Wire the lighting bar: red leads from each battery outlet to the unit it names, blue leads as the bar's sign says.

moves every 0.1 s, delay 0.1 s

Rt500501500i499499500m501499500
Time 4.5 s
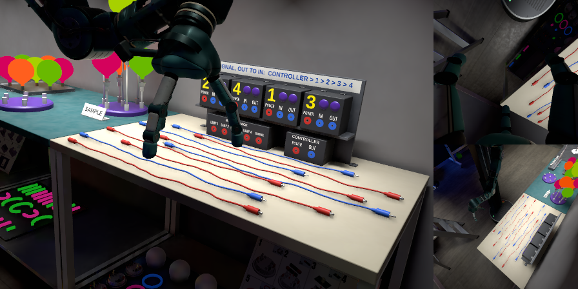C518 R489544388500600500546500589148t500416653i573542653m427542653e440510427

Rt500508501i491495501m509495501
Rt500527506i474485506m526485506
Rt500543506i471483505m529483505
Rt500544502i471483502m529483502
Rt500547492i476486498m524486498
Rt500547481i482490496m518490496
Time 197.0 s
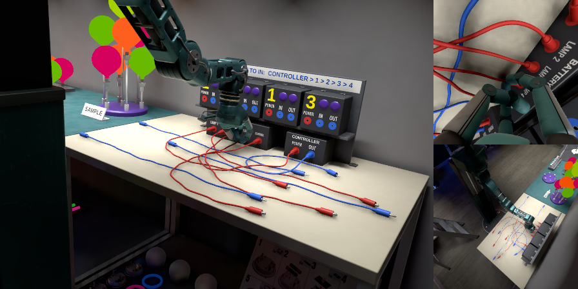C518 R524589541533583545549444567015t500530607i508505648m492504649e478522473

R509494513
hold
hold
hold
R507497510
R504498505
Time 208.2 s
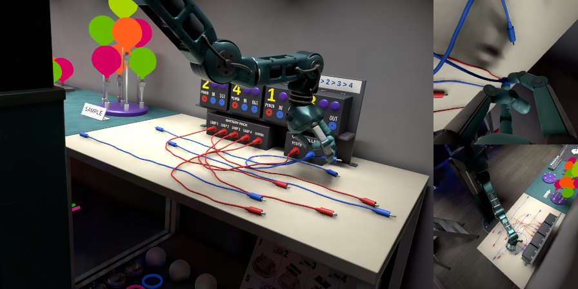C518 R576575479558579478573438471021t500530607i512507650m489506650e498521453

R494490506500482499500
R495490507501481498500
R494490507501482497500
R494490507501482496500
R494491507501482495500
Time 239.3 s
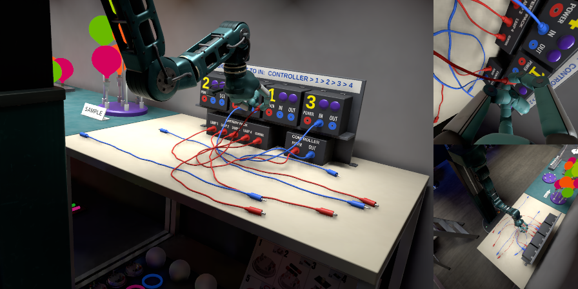C518 R533557519550563559539423550021t500530607i512507650m489506649e469529448

R510513530489494509500
R510512525488498510500
R507508516489500509500
R505505509492500508500
R504503505494500506500
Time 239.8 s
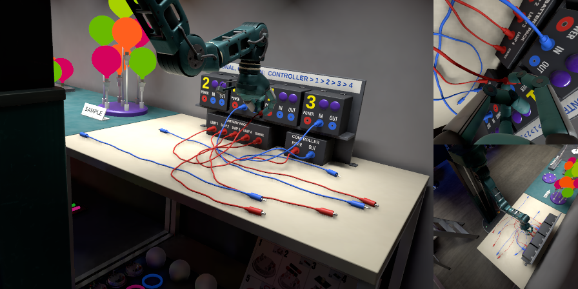C518 R537562529535580548547440565021t500530607i512507650m489506649e482516464

hold
hold
hold
hold
R500500500
hold
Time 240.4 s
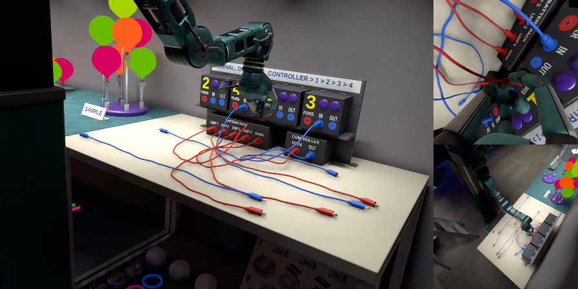C518 R538563530533582546549443566021t500530607i512507650m489506649e484514466

hold
R502499503498500501500
R504498506497500502500
R505498506
R504500504
R503500503
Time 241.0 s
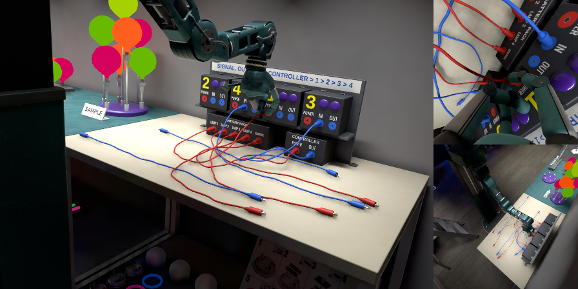C518 R540563532531584544550446568021t500530607i512507650m489506649e487510469

R502499503
R502499503
R502500504
hold
hold
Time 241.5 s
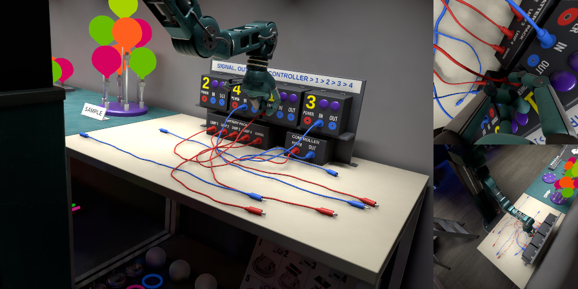C518 R540563533531584544550446568021t500530607i512507650m489506649e487509470

hold
hold
R503500504
R504500506
R505500507
R506499508
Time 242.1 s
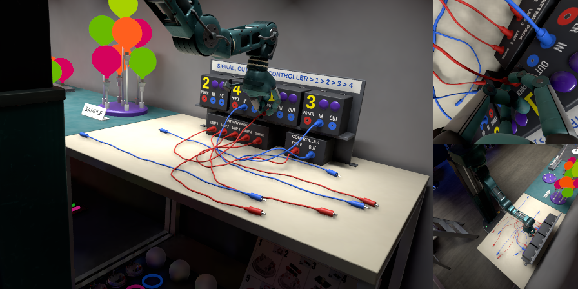C518 R540563533531585543550447568021t500530607i512507650m489506649e488507471

R507499509
R507499510
R506499509
R505499506
R503499504
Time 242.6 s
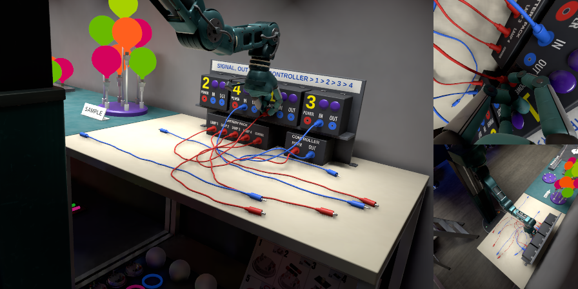C518 R542563535531585543550447568021t500530607i512507650m489506649e490505473

hold
hold
hold
R501499501
R499499498
R498499497
